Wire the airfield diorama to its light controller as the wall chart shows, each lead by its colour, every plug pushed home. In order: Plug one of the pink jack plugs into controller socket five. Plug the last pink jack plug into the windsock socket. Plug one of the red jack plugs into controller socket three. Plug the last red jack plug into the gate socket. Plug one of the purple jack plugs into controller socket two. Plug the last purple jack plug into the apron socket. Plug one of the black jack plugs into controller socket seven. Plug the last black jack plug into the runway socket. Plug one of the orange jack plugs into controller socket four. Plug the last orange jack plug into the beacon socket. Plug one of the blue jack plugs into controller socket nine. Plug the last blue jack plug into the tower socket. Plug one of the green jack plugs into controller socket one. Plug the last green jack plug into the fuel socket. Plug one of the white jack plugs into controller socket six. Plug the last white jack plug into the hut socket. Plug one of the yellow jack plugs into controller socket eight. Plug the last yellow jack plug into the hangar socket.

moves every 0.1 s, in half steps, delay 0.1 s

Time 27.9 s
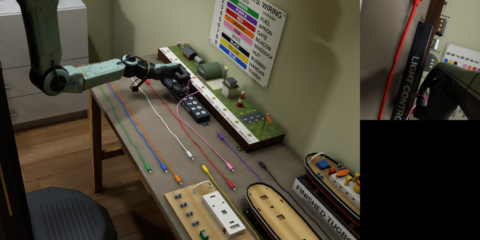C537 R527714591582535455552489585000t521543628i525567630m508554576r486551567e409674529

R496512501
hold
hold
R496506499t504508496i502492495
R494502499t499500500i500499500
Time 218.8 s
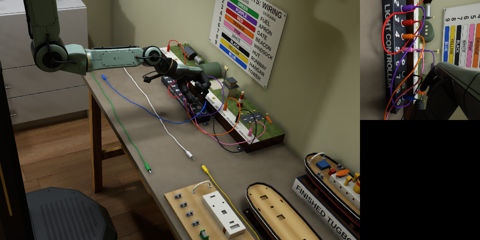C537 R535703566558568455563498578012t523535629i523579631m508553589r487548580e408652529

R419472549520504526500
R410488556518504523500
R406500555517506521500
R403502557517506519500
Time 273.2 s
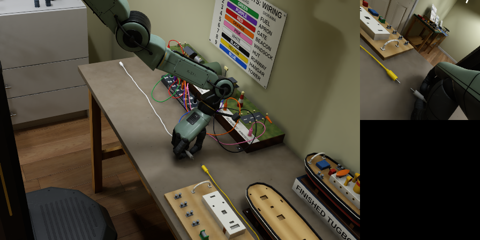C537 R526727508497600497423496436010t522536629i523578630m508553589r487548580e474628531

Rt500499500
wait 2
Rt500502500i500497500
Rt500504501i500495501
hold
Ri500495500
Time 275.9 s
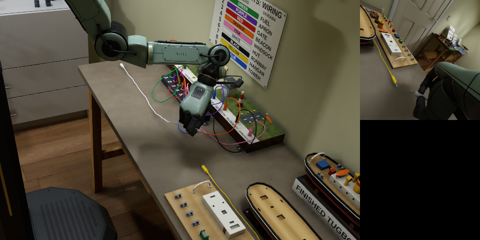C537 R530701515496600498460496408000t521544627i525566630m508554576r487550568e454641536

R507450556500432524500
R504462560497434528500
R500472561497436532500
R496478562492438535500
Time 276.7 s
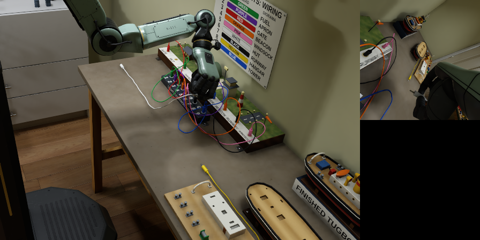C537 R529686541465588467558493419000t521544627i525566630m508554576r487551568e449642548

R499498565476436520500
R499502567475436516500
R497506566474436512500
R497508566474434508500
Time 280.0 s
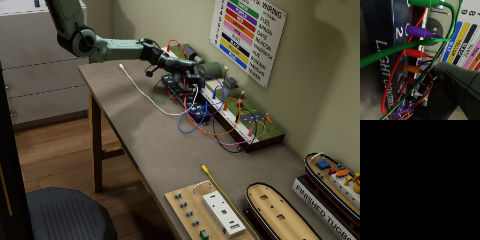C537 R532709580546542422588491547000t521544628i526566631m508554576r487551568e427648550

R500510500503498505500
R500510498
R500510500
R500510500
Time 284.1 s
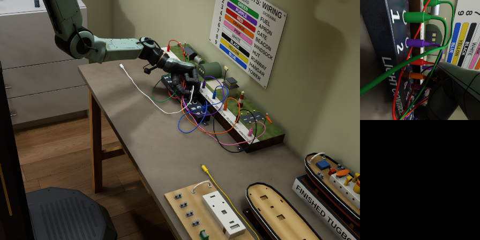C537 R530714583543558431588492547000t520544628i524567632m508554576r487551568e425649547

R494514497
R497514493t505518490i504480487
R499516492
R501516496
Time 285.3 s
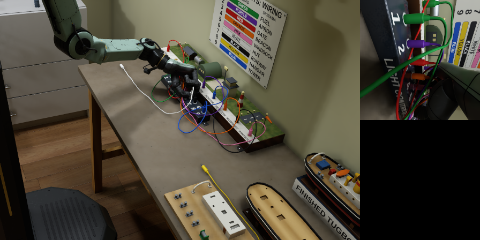C537 R530716584543560433587491548000t520544628i525567632m508554576r487551568e425649547

R495498503t503498499i500502497m500499507r500497508
R493492507t502492501i498509498m500497510r500498508
R487480516500500500500t501491501i498510499m500499511r500499507
R484468524504500503500t500492501i498509500m500501510r500500505
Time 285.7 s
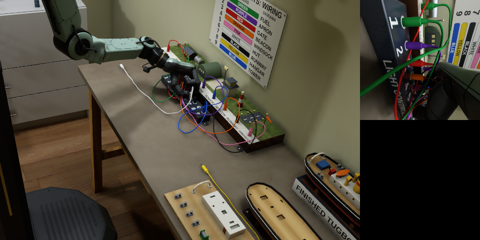C537 R529715585543561433587492548002t522540628i524572630m508551584r487549575e425649546

R479452529511500506500t500497500i499503500m499503508
R472440532518500511500m499502503
R453446541526498516500i500499500m500500499r500500501
R430462553533498520500
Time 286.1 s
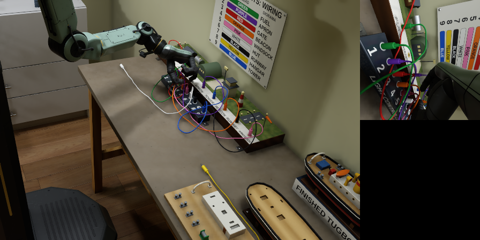C537 R523704592539570440587492548011t522535629i523578630m507553593r487549579e421650544

R413480560533500520500i500499500m500499498
R406494565529500519500
R404502565527498519500m500500499
R402504563527498519500
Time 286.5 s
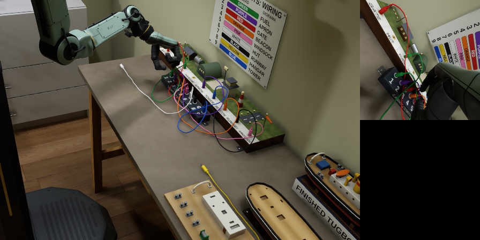C537 R500701608527589462588493548010t522535629i523577630m508552590r487549580e414651538

R402508565527500519500
R404512565527500519500
R404518563527500519500
R406524563528500517500
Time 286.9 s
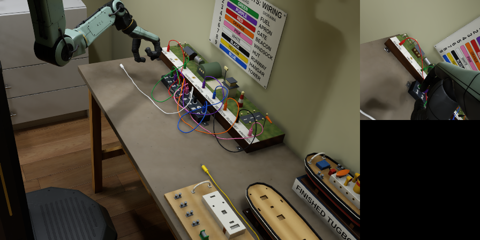C537 R481703622517596479588494547010t522535629i523577630m508552590r487549580e412652537

R415532557524500516500
R425536548520500513500
R443536539516500511500
R457534529512498510500
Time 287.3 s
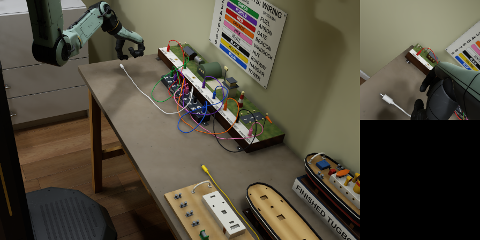C537 R462710634508600496588495547010t522535629i523577630m508552590r487549580e411652536

R470526519509498508500
R482518511506500503500
R491510507
hold
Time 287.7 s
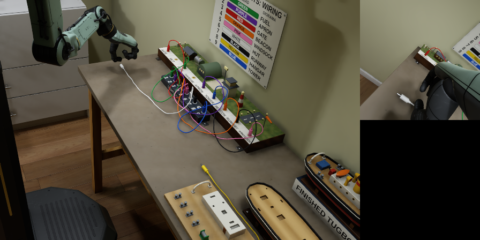C537 R456715639504600501588496547010t522535629i523577630m508552590r487549580e410652536

hold
R499512506502500502500t500501500i500499500
R496524510502502502500m500500499
R494534513t501504499i501496499m500500497r500500497
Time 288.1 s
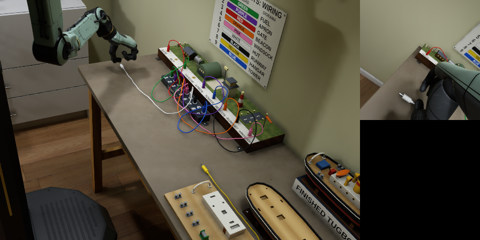C537 R456717640503600502588497547010t522536629i523577630m508552590r487549580e410652537

R494540513t500501500i500499500m499500500r500499500
R494538509i500501500m500500501r500500501
R497530504
R500520502t500499500
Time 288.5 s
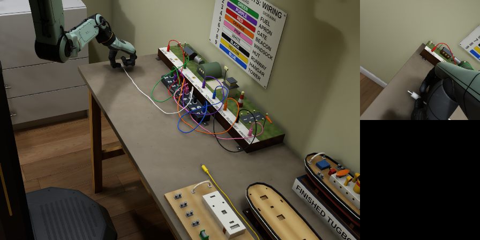C537 R454725642503600502589497546008t522537629i524576630m508552589r487548580e411651540

R500512500
hold
hold
Rt500503501i500497501
Rt500504501i500496501
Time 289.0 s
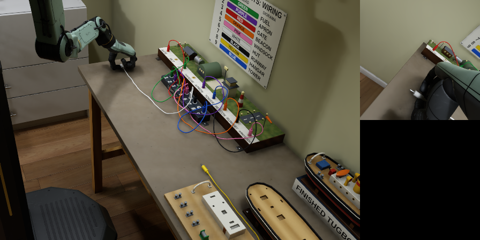C537 R455727642503600502589497546008t522537628i524576630m508552590r487549580e411651541

Ri500495500
Ri500495500
Rt500501500i500495500
Ri500495500
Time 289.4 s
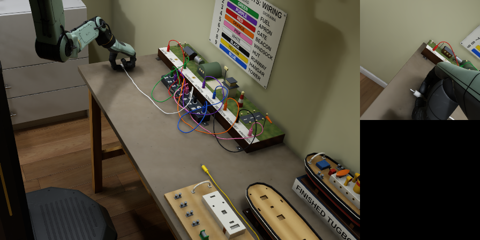C537 R454727642503600502589497546002t522540629i524571630m508552590r487549580e411651541

R500504498t500503500i500495500
Rt500499500i500499500
Rt501506497i501495497m500500498r500500498
Rt502512493i502489493m500499496r500500496
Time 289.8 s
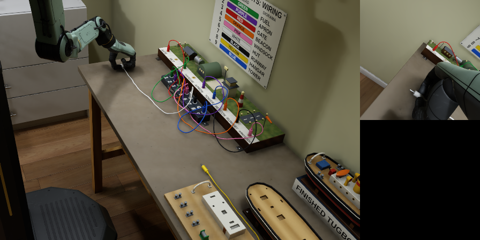C537 R455727642503600502589497546000t522541629i524568631m508552589r487549580e411651541

Rt502517491i503485491
Rm500500496r500500496
R500500498t502516493i503485492m500500496r500500497
R500494500m500500496r500500497
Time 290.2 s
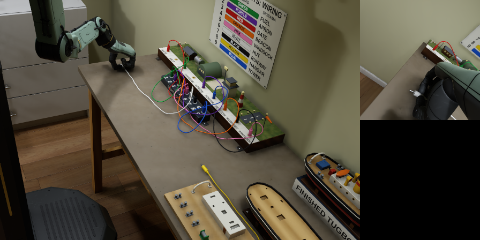C537 R455728642503600502589497546000t522544627i526567629m508552585r487549575e411651541

R500486500i502484491m500500496r500500497
R500476500m500500496r500501497
R502460500
R506442501498496500500m500500497r500501497
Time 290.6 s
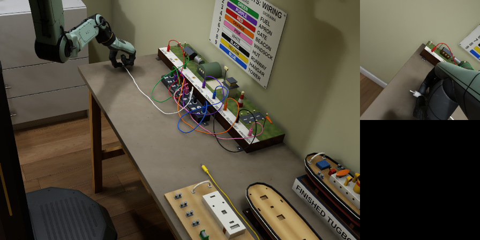C537 R455724642503600502589497546000t521544627i525567630m508552579r487549571e411651540

R513424504494490497500
R523410506489482492500t504515492m500501498r500501497
R537404510484474487500
R550408514481466483500
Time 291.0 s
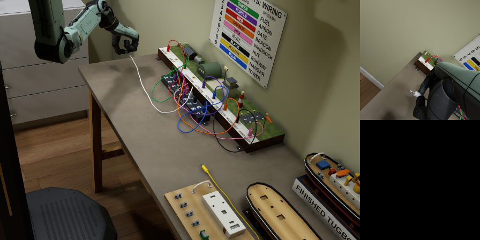C537 R460703643509600495581495558000t522544627i525567630m508553577r487551568e412651541

R562422516477458478500m500501499r500501499
R572440518478454474500
R580456521481452470500
R582470522483450467500
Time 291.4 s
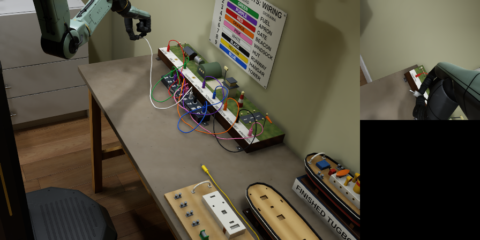C537 R474689646528595487560494580000t522544627i525567630m508554576r487551567e414650546

R582484520486450465500
R580492517489452466500
R576498517495454467500
R568504515499458469500
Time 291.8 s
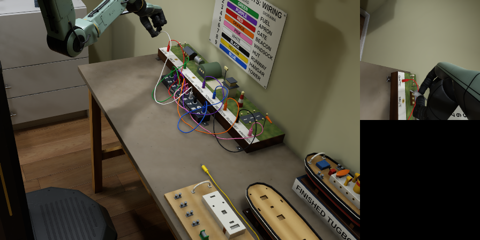C537 R494685651555583493524493597000t522544627i525567630m508554576r487552567e419649549

R560506514501462472500
R555510511502468474500
R545514510503474480500
R537516508505478485500
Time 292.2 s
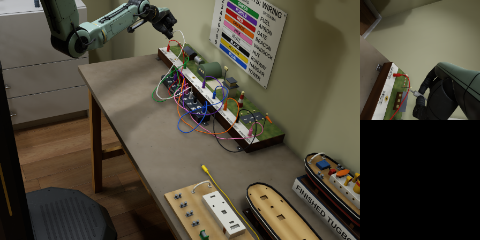C537 R509687655571569511493491599000t522544627i525567630m508554576r487552567e423649549

R535516508505480485500
R535518508505480485500
R530528505504482487500
R524544504504486490500
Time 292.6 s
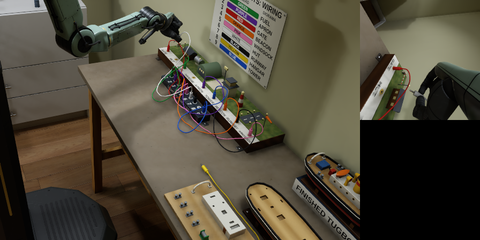C537 R517691657576561524478489597000t522544627i525567630m508554576r487552567e427648550

R517552505501490492500
R512554504501494494500
R504554501
R500544498500498500500t503517492i504483490
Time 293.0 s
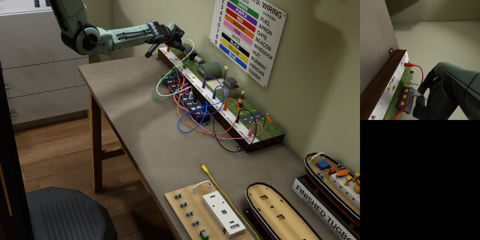C537 R520703658577557528473489596000t522544627i525567630m508554576r487552567e430647552

R498532498
R500518500
hold
hold
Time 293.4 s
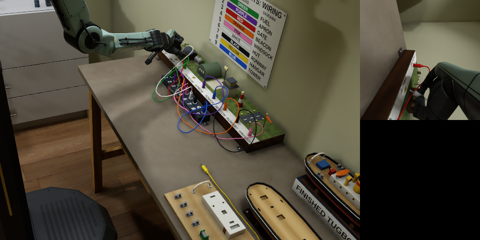C537 R520707658577557529472489595000t522544628i525567631m508554576r487552567e431646553

hold
R498502500
R498508500502500500500
R500512500
R502510500
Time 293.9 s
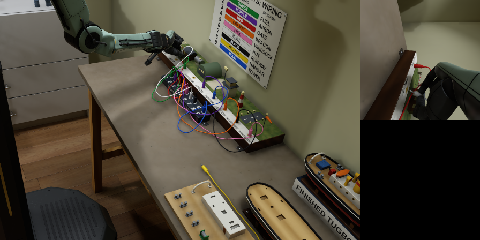C537 R519709658577557529472488595000t522544628i525567631m508554576r487552567e432646553

R500508500
R498508500
R498508500
R496508497
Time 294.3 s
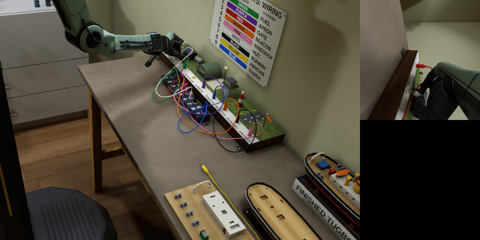C537 R520710658577557529472488595000t521544628i525567631m508554576r487552567e432646554

R495508495
R497504495
R495506493500498502500
R493506493499498504500
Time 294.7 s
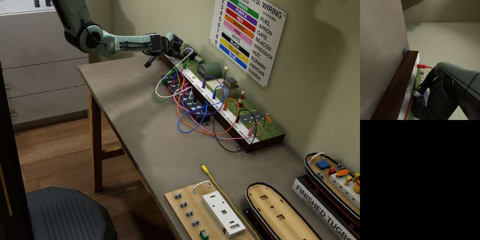C537 R519711658577557529472488595000t521544628i524567631m508554576r487552567e432646554

R488506496497500504500
R486506498497500504500
R484506497497498504500
R482506497497498506500t504518491i504482489
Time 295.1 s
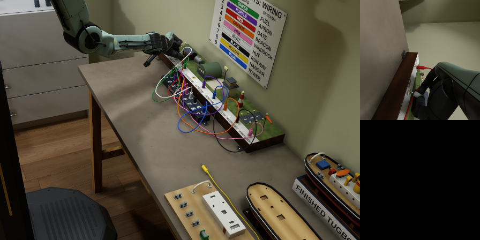C537 R518710657575559529472488595000t520544628i525567631m508554576r487552567e431646553

R481506495
R481508493499500506500
R485508493499500506500
hold
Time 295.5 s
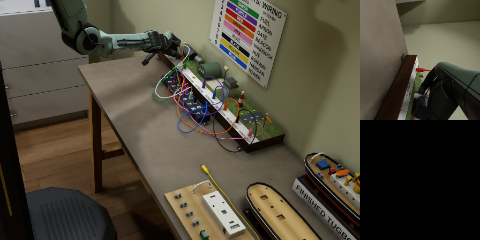C537 R516710657573562529472488595000t519544629i524567631m508554576r487552567e430647552

hold
hold
hold
R492508497
R488504498497498504500
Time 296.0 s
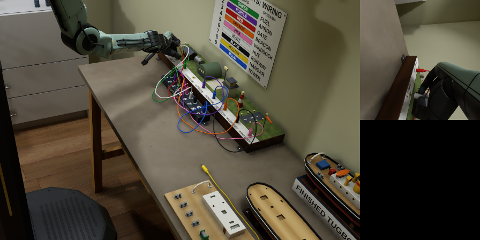C537 R515710657573562529472488595000t519544629i524567632m508554576r487552567e430647552

R486504498
R490506496
R490506496500500502500
R491508494
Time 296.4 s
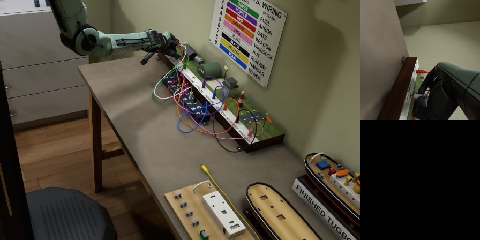C537 R514710656572563529472488595000t519544629i524567632m508554576r487552567e429648551

R492508497
R496508501i504481487
R498508502
R500510500
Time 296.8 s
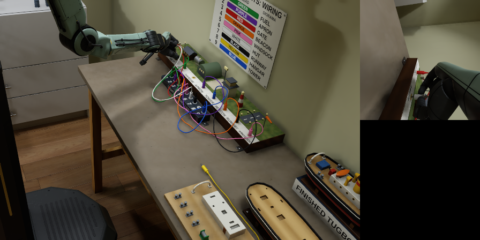C537 R513710656572563529472488595000t519544629i524567632m508554576r487552567e429648551

hold
hold
hold
R502510498499500506500
